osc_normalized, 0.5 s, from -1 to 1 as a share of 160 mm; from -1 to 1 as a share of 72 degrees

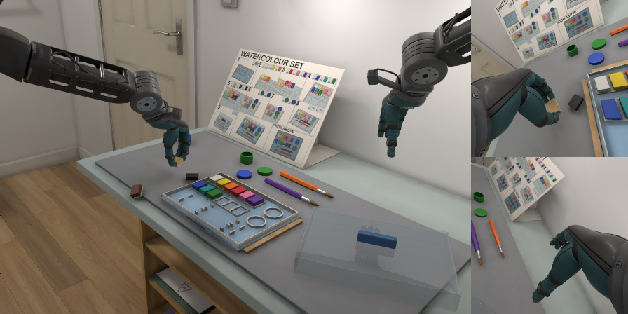R 286 -309 179, -1 0 -100, 99 14 -1, 96, tips 15 -12 123, 21 106 124, 4 106 125, -13 107 122. L 269 191 64, -1 1 -100, -100 8 1, 27, tips 15 -25 124, 24 -68 125, 6 -67 125, -10 -42 57. Base. Camera -618 -257 507, 87 28 -41, 32 -95 3

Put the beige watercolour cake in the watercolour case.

[0.000, 0.000, 0.000, 0.000, 0.000, 0.000, -1.00, 0.000, 0.000, 0.000, 0.000, 0.000, 0.000, 0.000, 0.000, 0.000, 0.000, 0.000, 0.000, -0.353, -0.620, 0.000, 0.003, 0.002, -0.230, 0.73, 0.000, 0.000, 0.000, 0.000, 0.000, 0.000, 0.000, 0.000, 0.000, 0.000, -0.008, -0.007, 0.000, 0.000, 0.000]
